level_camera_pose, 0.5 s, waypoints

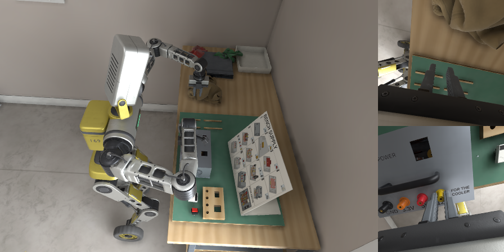R 44 1039 704, 1 100 0, -3 0 -100, 13. L 104 1024 1115, 0 100 0, 100 0 -3, 23. Base. Camera 1988, 4 76 64, 100 -5 0
R511760426501600500497500400013 L526756529500600500600500497023 B500500500

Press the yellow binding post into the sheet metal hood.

R511761426501600500497500400000
